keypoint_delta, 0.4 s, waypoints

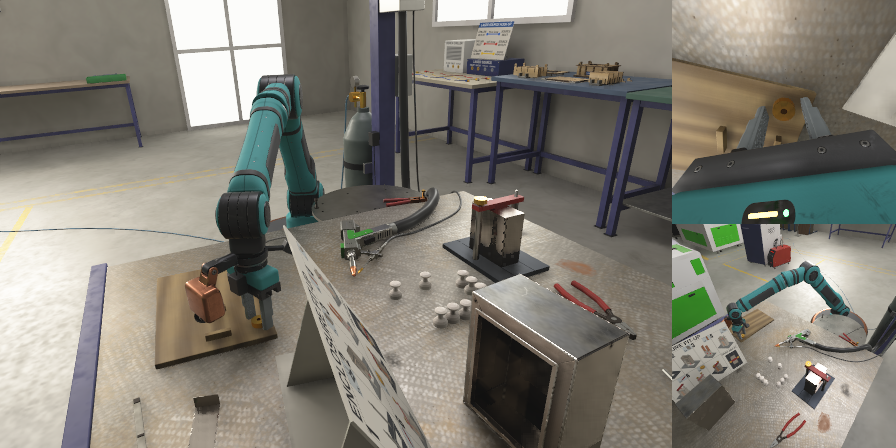R -183 529 753, 0 100 -1, 72 -1 -69, 46. Camera 562, -2 40 91, 100 5 0

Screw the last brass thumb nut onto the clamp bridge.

R499505500530499473472499528
